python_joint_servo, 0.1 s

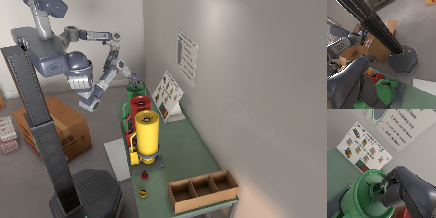R joints -61 38 37 84 -42 -80 28, 527 27 990, 3 0 -100, 98 -18 3, 6, tips 15 32 125, 16 61 125, 6 44 74, -10 40 66, -21 39 60. L joints 43 91 -97 67 123 -101 -128, 466 240 1062, 10 -5 -99, 88 47 6, 96, tips 15 36 106, 21 -130 107, 4 -131 108, -13 -131 105, -31 -125 84. Torso joints 680. Base. Camera -218 -1171 1779, 53 63 -57, 77 -63 2
right.servo_j([-1.069, 0.660, 0.642, 1.474, -0.739, -1.397, 0.497])
right.gripper.move(0.006)
right.move_thumb(0.015, 0.032, 0.125)
right.move_index(0.016, 0.061, 0.125)
right.move_middle(0.006, 0.044, 0.074)
right.move_ring(-0.010, 0.040, 0.066)
right.move_little(-0.021, 0.039, 0.060)
left.servo_j([0.747, 1.596, -1.694, 1.177, 2.146, -1.765, -2.238])
left.gripper.move(0.096)
left.move_thumb(0.015, 0.036, 0.106)
left.move_index(0.021, -0.130, 0.107)
left.move_middle(0.004, -0.131, 0.108)
left.move_ring(-0.013, -0.131, 0.105)
left.move_little(-0.031, -0.125, 0.084)
torso.move(0.680)
base.move(0.000, 0.000, 0.000)

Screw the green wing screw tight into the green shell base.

right.servo_j([-1.075, 0.816, 0.634, 1.213, -1.079, -1.570, 1.047])
right.move_thumb(0.015, 0.031, 0.124)
right.move_index(0.016, 0.062, 0.125)
left.servo_j([0.745, 1.595, -1.695, 1.174, 2.146, -1.766, -2.238])
left.move_middle(0.004, -0.131, 0.107)
left.move_ring(-0.012, -0.130, 0.105)
